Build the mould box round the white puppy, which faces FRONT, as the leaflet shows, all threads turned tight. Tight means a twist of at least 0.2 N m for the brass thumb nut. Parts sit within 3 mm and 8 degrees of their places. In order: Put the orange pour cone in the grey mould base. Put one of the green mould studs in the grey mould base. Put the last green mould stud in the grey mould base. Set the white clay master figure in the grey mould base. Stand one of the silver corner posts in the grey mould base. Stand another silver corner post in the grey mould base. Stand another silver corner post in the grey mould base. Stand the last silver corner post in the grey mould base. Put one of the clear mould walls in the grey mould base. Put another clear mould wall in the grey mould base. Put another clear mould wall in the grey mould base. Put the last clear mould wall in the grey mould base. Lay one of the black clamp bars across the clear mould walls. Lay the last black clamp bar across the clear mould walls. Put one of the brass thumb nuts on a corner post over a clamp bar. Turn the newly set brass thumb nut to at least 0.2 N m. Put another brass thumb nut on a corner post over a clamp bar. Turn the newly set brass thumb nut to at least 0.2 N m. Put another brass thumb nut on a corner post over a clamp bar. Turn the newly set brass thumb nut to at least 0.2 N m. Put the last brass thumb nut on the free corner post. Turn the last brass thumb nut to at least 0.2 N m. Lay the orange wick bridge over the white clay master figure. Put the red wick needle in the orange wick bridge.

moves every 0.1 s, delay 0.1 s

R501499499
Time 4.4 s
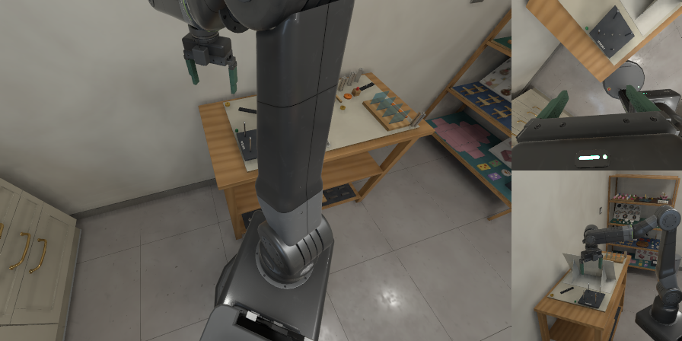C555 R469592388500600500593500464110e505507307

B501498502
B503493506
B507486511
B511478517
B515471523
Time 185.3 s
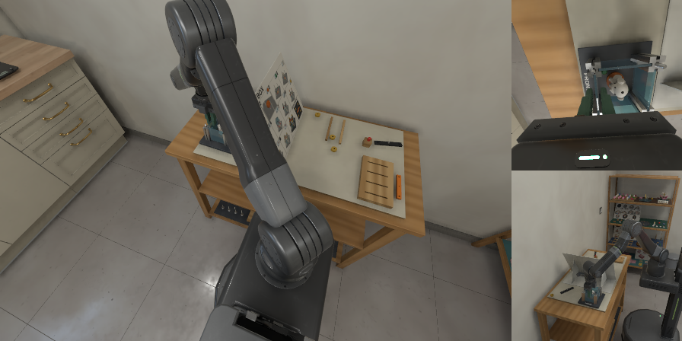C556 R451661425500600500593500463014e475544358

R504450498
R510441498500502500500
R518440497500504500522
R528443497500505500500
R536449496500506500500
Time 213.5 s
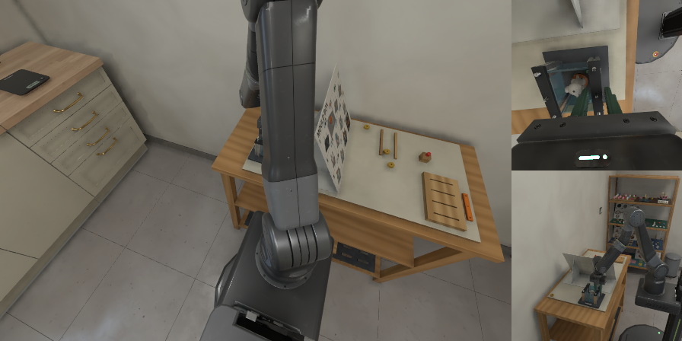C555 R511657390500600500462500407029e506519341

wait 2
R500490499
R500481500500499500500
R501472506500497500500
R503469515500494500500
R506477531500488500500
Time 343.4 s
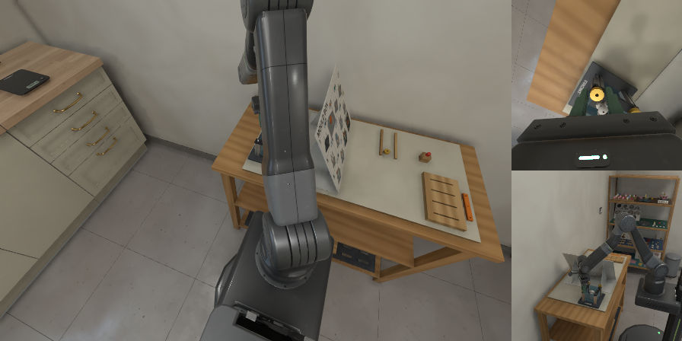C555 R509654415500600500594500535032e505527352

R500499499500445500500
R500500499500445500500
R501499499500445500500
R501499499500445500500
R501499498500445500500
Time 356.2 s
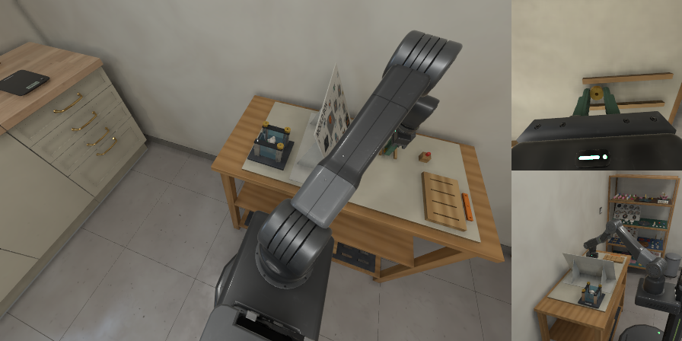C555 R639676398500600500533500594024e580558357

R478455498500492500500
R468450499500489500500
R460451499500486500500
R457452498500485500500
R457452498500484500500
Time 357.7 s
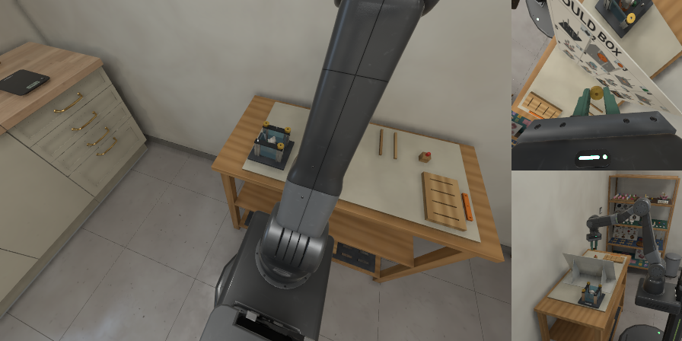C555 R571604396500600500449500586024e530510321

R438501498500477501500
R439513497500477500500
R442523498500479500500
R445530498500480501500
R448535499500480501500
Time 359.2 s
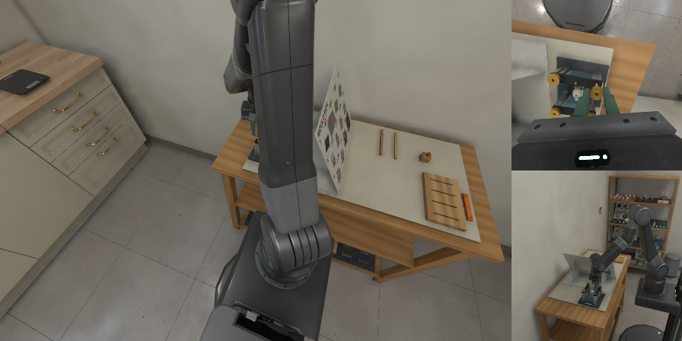C555 R501647394500600500401500512024e503516334

hold
hold
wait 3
R502499499
hold
hold
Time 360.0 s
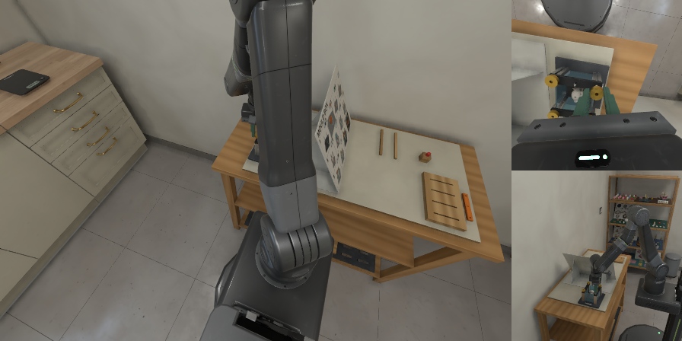C555 R501648394500600500401500512024e503517336

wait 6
R501501499
R501503499
R501504500
R500504500
R500504499
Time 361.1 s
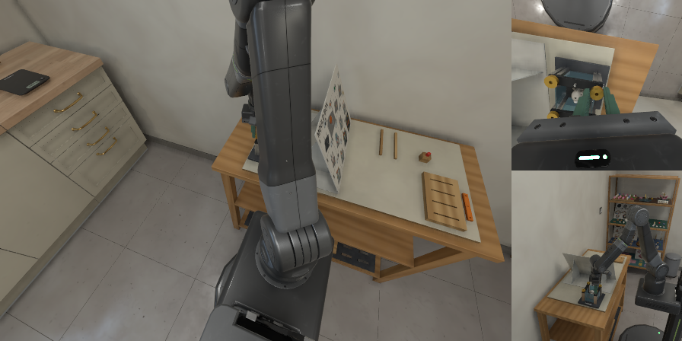C555 R501650394500600500401500512024e502518337

R501503499
R501503499
R500504499
R500504499
R501504499
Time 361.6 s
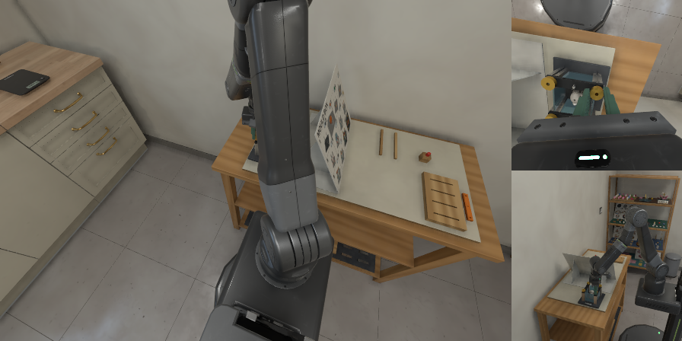C555 R501652394500600500401500512024e502519339

R501503499
hold
hold
R501500499500512500500
R501500499500526500500
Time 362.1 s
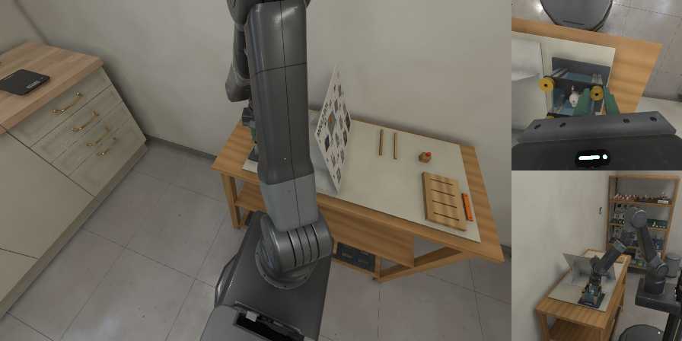C555 R501653394500600500401500512024e502519340

R501500499500540500500
R501500499500551500500
R501500499500555500500
R501500499500556500500
R501500499500557500500
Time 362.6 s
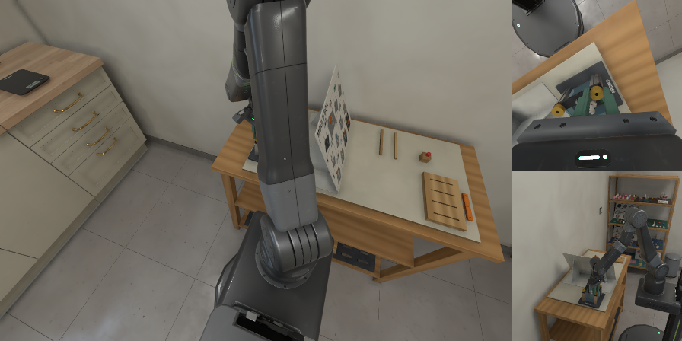C555 R501653394500600500446500584023e502519340

R500500499500557500500
R500500499500557500500
R500500499500557500500
R500500499500557500500
R500500500501557500500
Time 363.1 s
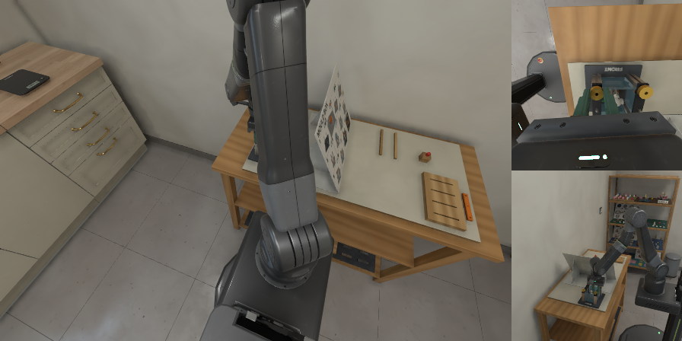C555 R501653394500600500549500587023e502519340

R501500500501557500500
R501500500500557501500
R501500500501557501500
R501500500501557500500
R501500500500556500500
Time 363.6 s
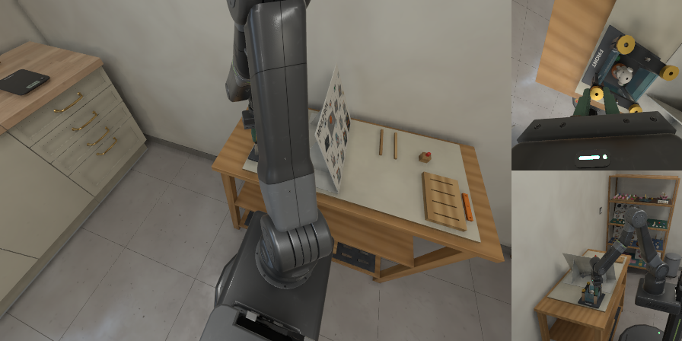C555 R501653394500600500600500498023e502519340

R501500500500556500500
R501500500500557500500
R501500500500557500500
R501500500500557500500
R501500500500557500500
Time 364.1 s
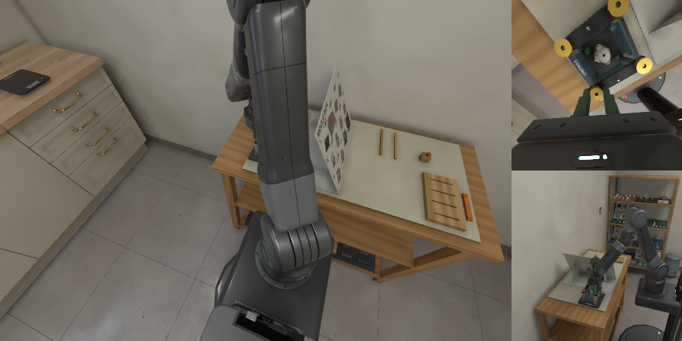C555 R501653394500600500547500412023e502519340

R501500500500557500500
R501500500500557500500
R501500499500557500500
R501500499500555500500
R501500499500545500500
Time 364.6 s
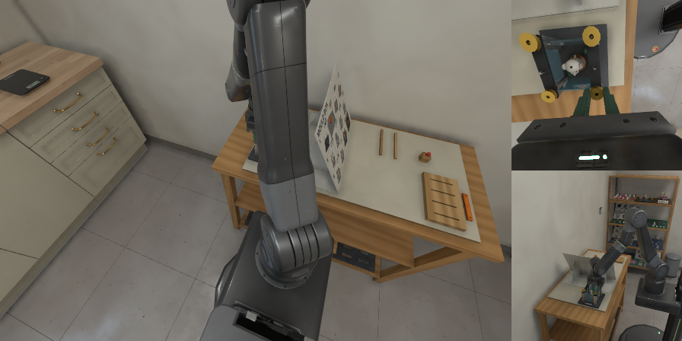C555 R501653394500600500454500411023e502519340

R501500499500530500510
R501500499500505500509
R501500499500480500500
R501500499500460500500
R501500499500448500500
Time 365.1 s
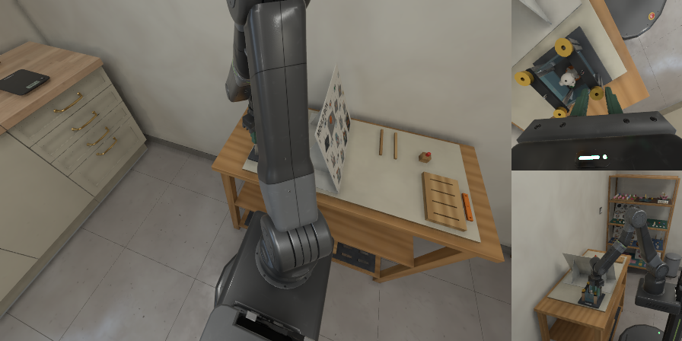C555 R501653394500600500434500425032e502519340

R501499499500442500500
R500499499500441500500
R500499499500441500500
R501500499500441500500
R501500499500442500500
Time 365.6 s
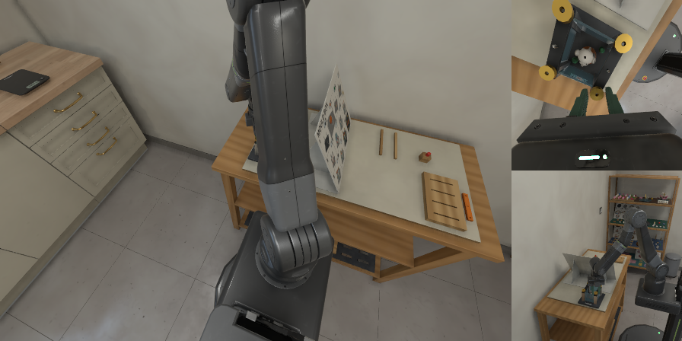C555 R501653394500600500536500407032e502519340

R500499499500442500500
R500499499500441500500
R501499499500441500500
R501500499500442500500
R501499499500442500500
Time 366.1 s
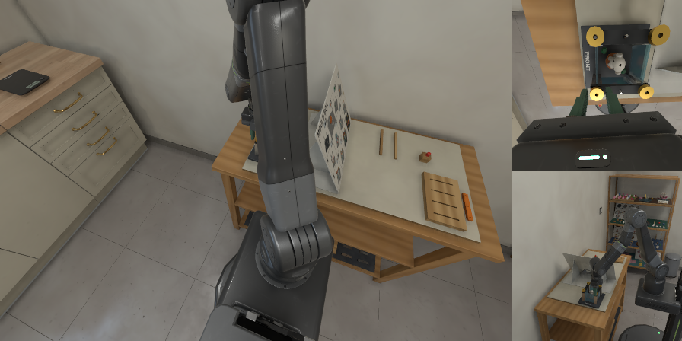C555 R501653394500600500600500490032e502519340

R500499499500441500500
R500499499500441500500
R500500499500441500500
R501500499500441500500
R501499500500442500500
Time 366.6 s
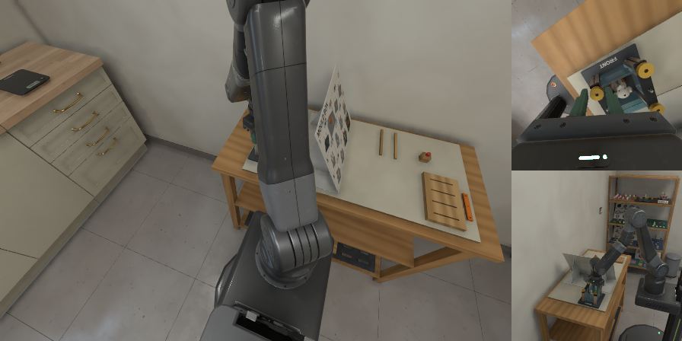C555 R501654394500600500562500578032e502519340

R501499499500442500500
R501499499500441500500
R500499499500441500500
R500500499500442500500
R500500499500442500500
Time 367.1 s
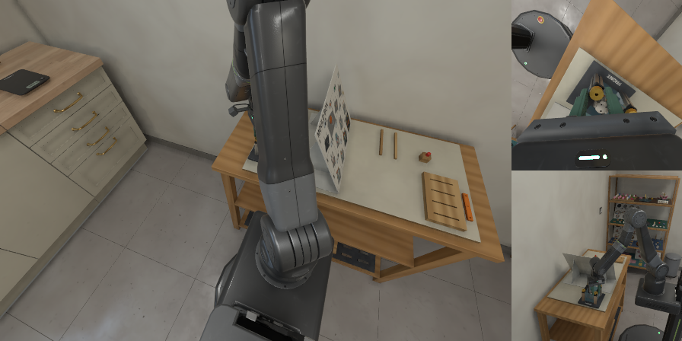C555 R501653394500600500448500585032e501520340

R501499499500441500500
R501499499500443500468
R501499499500454501500
R500499499500467501500
R501499499501482500500
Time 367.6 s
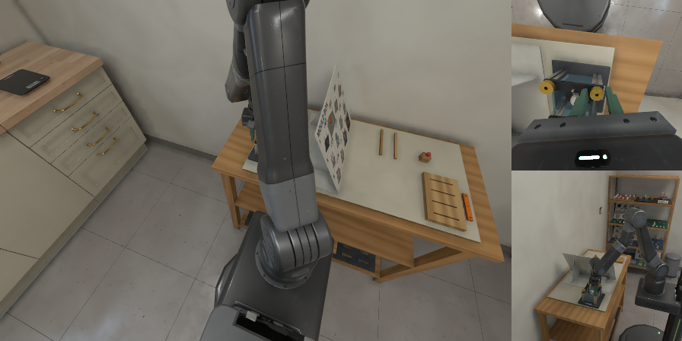C555 R501654394500600500401500510032e502520340

R501500499
hold
hold
R501500499500500500500
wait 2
R501500499500512500500
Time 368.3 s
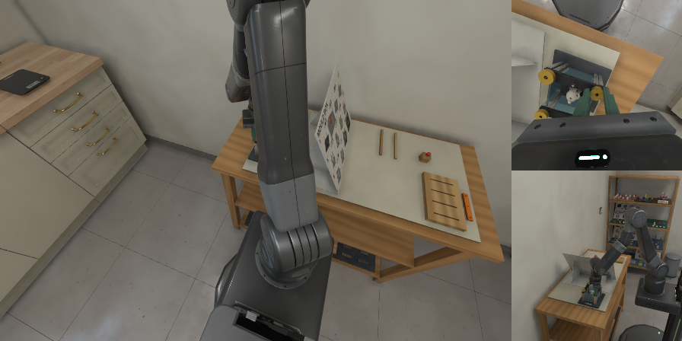C555 R501653394500600500400500494023e502519340

R501500499500527500500
R501500499500542500500
R501500499500552500500
R501500499500557500500
R501500499500559500500
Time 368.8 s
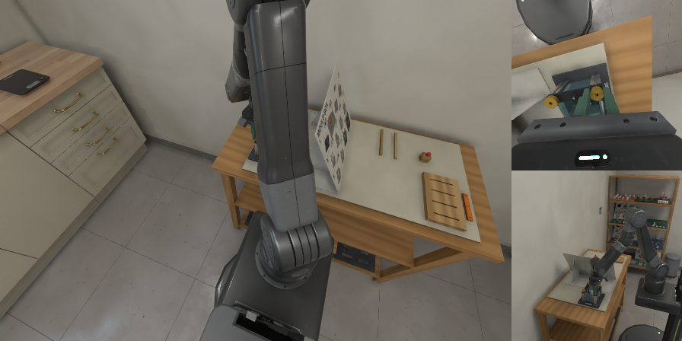C555 R501653394500600500426500568023e502519340

R501500499500559500500
R501500499500558500500
R501500499500558500500
R501500499500559500500
R501500499500559500500
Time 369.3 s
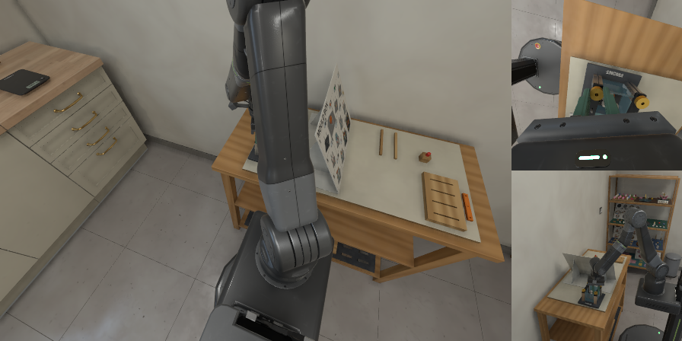C555 R501654394500600500517500599023e502519340

R501500500500559500500
R501500500500559500500
R501500500501559500500
R501500500501559500500
R501500500500558500500
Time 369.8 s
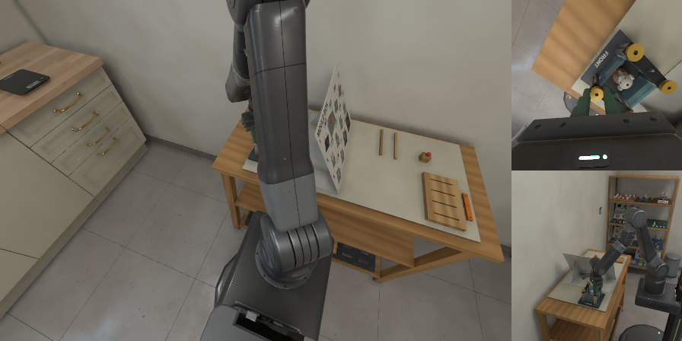C555 R501654394500600500598500518023e502519340

R501500500500558500500
R501500500500559500500
R501500500500559500500
R501500500501559500500
R501500500501559500500
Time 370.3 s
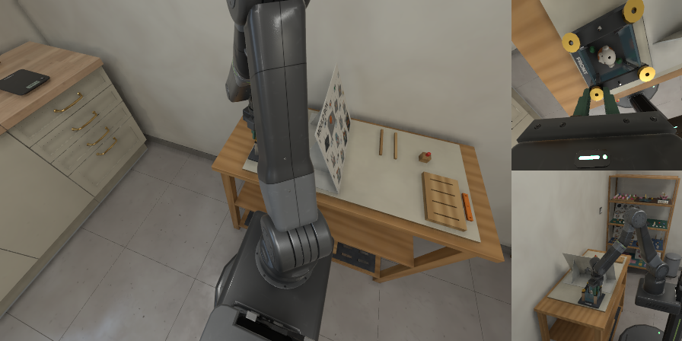C555 R501654394500600500568500427023e502520340

R501500500500558500500
R501500499500558500500
R501500499500559500500
R501500499500559500500
R501500499500556500500
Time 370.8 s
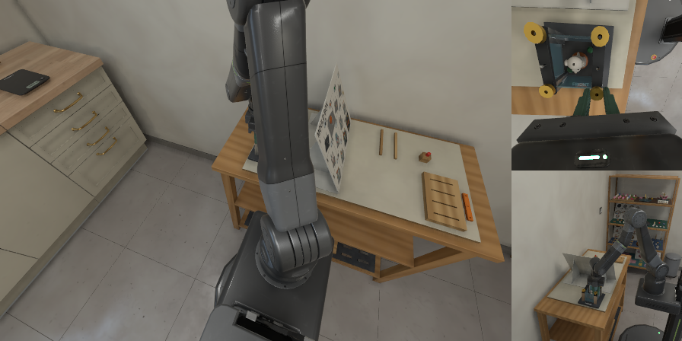C555 R501654394500600500465500406023e502520340

R501500499500546500500
R501500499500532500510
R501500499500506500509
R501500499500481500500
R501500499500460500500
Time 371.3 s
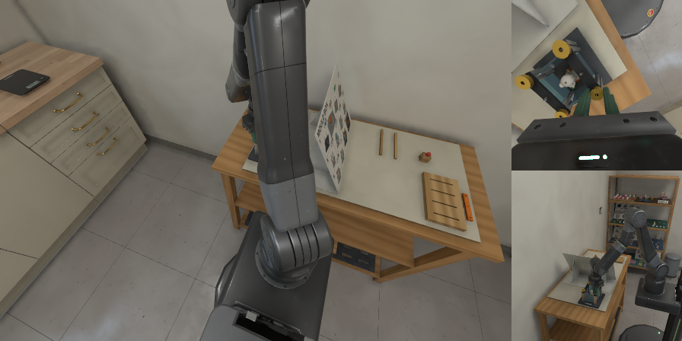C555 R501654394500600500424500435023e502519340

R501500499500447500500
R501499500500442500500
R500499500500441500500
R500499499500441500500
R500499499500441500500
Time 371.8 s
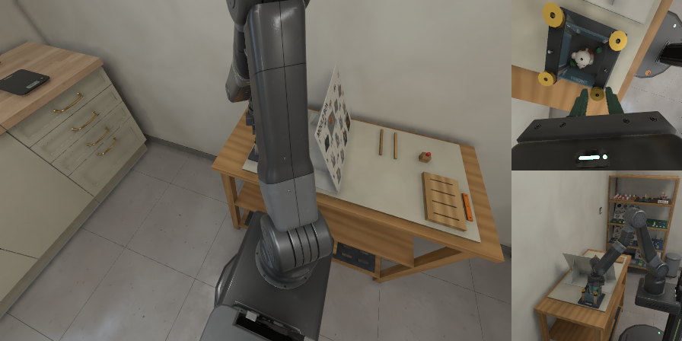C555 R501654394500600500525500403032e502520340

R501499499500442500500
R501500499500442500500
R501500499500441500500
R500499499500441500500
R500499499500442500500
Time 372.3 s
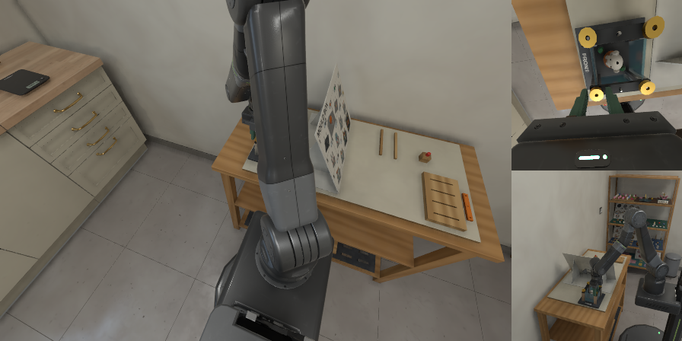C555 R501654394500600500598500479032e501520340

R500499499500442500500
R501499499500441500500
R501499499500441500500
R501500499500441500500
R500500499500441500500
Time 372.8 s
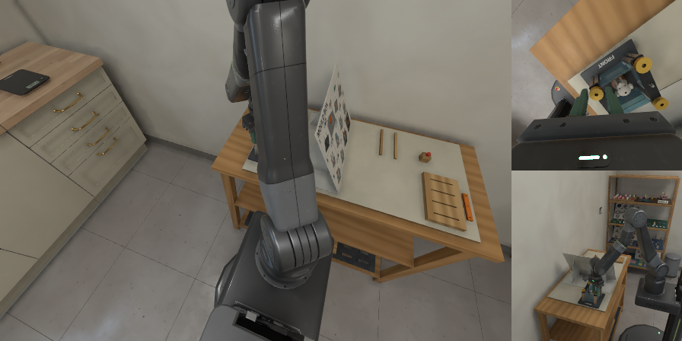C555 R501654394500600500570500571032e502520340

R500499499500442500500
R501499499500442500500
R501499499500441500500
R501500499500441500500
R500500499500442500500
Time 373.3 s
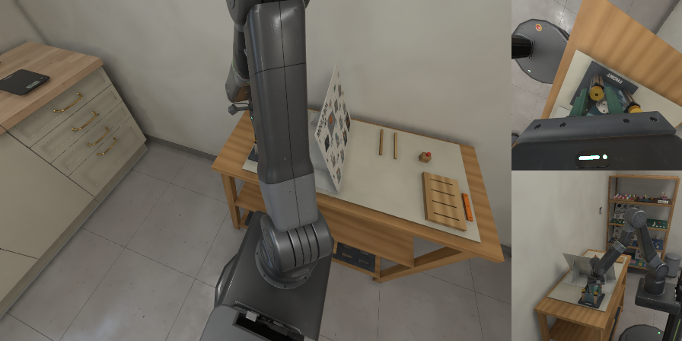C555 R501654394500600500468500595032e502520340

R500499499500442500500
R500499499500441500500
R501499499500443500468
R501500499500454501500
R501499499500467501500
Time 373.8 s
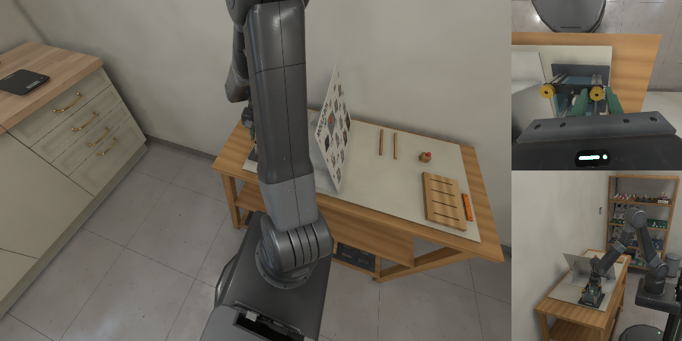C555 R501654394500600500401501517032e501520340

R501499499501482500500
R501499499
R501499499500499500500
hold
hold
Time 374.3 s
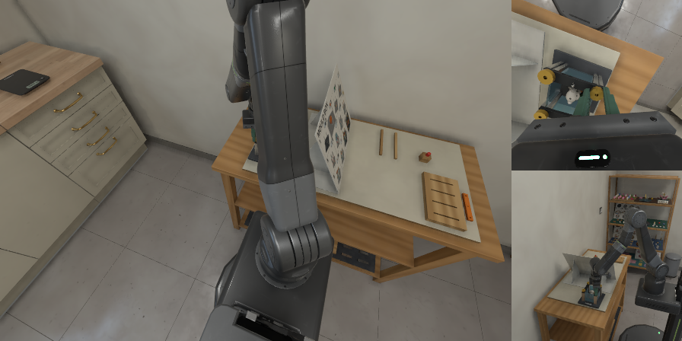C555 R501654394500600500400500494023e502520340

hold
R501499499500513500500
R501499499500527500500
R501499499500541500500
R501499499500552500500
R501499499500558500500
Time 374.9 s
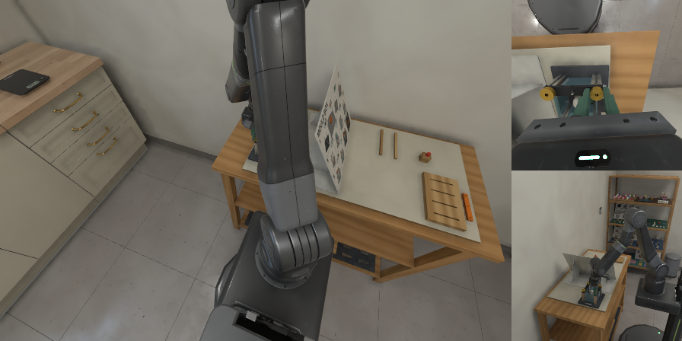C555 R501654394500600500408500540023e502520340

R501499499500559500500
R501499499500559500500
R501499499500559500500
R501499499500558500500
R501499499500558500500
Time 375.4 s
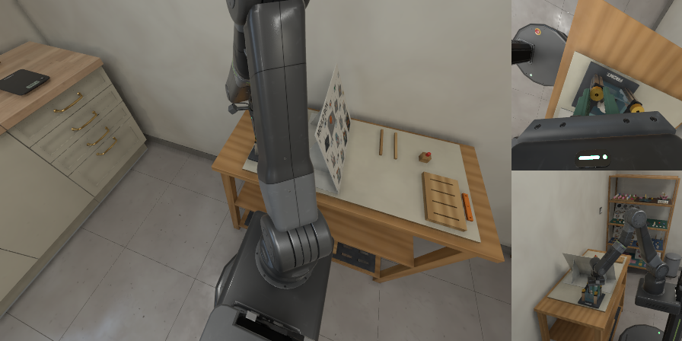C555 R501654394500600500495500600023e502520340

R501499499500559500500
R501499500500559500500
R501499500500559500500
R501499500500559500500
R501499500500558500500
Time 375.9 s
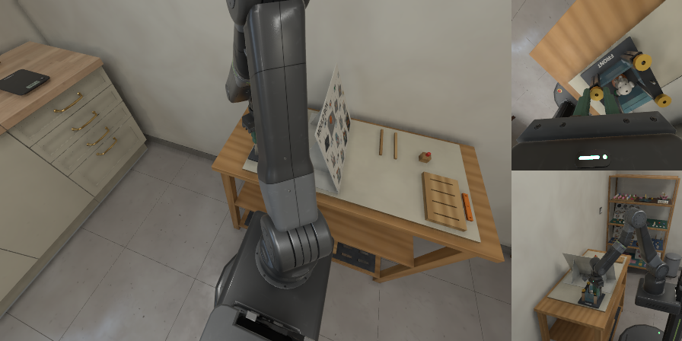C555 R501654394500600500587500549023e502520340

R501499500500558500500
R501499500500559500500
R501499500500559500500
R501499500500559500500
R501499500500559500500
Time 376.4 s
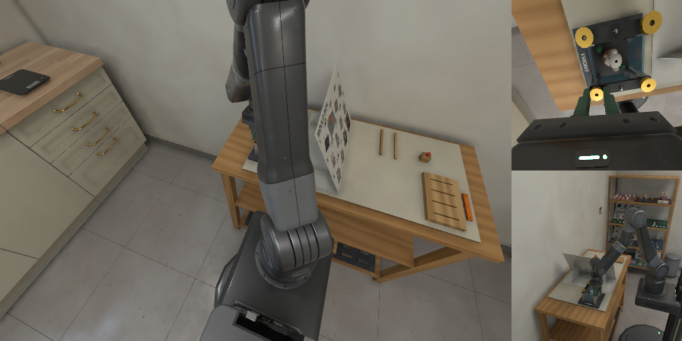C555 R501654394500600500583500444023e502520340

R501499500500559500500
R501499500500558500500
R501499500500558500500
R501499499500559500500
R501499499500559500500
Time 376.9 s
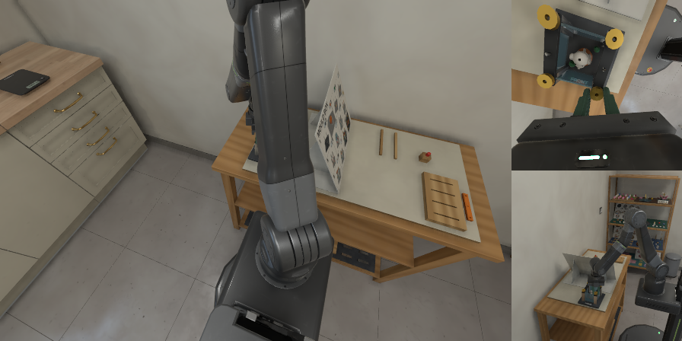C555 R501654394500600500476500403023e502520340

R501499499500557500500
R501499499500546500500
R501499499500531500510
R501499499500506500509
R501499499500481500500
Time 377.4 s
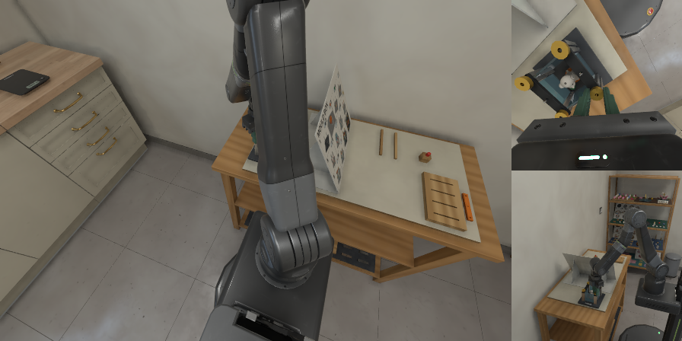C555 R501654394500600500420500441023e502520340

R501499499500460500500
R501499499500447500500
R500499499500442500500
R500500499500441500500
R500500499500441500500
